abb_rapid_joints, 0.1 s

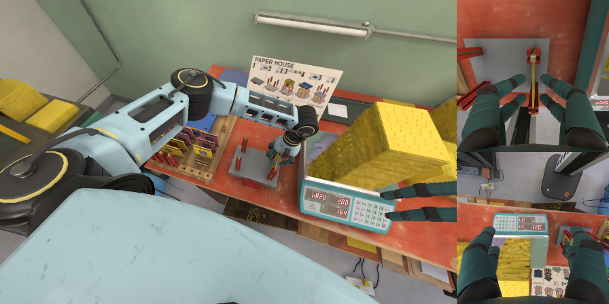R joints 148 83 -119 137 -64 105 133, 302 -283 1195, 0 0 -100, -21 98 0, 112, tips 19 -66 131, 19 66 131, -19 66 131, -19 -66 131. L joints 81 5 -102 76 -96 78 -11, 456 -32 938, 0 5 -100, 11 -99 -5, 22, tips 19 19 131, 19 -19 131, -19 -19 131, -19 19 131. Torso joints 798. Base. Head 25 60. Camera 114 26 1481, 45 21 -87, 43 -91 0
T_ROB_R: MoveAbsJ [148.2,83.2,-119.3,136.8,-64.4,104.7,132.9], vmax, fine, tool0;
T_ROB_R: g_MoveTo 111.7;
T_ROB_R: Set_thumb [18.6,-65.9,131.1];
T_ROB_R: Set_index [18.6,65.8,131.2];
T_ROB_R: Set_middle [-18.6,65.7,131.2];
T_ROB_R: Set_ring [-18.6,-65.7,131.2];
T_ROB_L: MoveAbsJ [81.2,4.9,-102.2,76.2,-96.4,77.9,-10.7], vmax, fine, tool0;
T_ROB_L: g_MoveTo 21.8;
T_ROB_L: Set_thumb [18.6,18.8,131.4];
T_ROB_L: Set_index [18.6,-19.2,130.7];
T_ROB_L: Set_middle [-18.6,-18.9,130.7];
T_ROB_L: Set_ring [-18.6,19.2,131.0];
Set_torso [798.2];
Set_base [0.0,0.0,0.0];
Set_head [25.2,60.0];

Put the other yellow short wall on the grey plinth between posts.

T_ROB_R: MoveAbsJ [148.2,83.1,-119.3,136.8,-64.4,104.7,132.9], vmax, fine, tool0;
T_ROB_R: Set_thumb [18.6,-65.8,131.2];
T_ROB_R: Set_index [18.6,65.7,131.2];
T_ROB_L: MoveAbsJ [84.3,9.8,-100.3,83.1,-94.9,80.2,-6.5], vmax, fine, tool0;
T_ROB_L: g_MoveTo 21.5;
T_ROB_L: Set_thumb [18.6,18.6,131.5];
T_ROB_L: Set_index [18.6,-19.1,130.8];
T_ROB_L: Set_middle [-18.6,-18.8,130.8];
T_ROB_L: Set_ring [-18.6,19.3,130.6];
Set_base [-0.1,0.0,0.0];
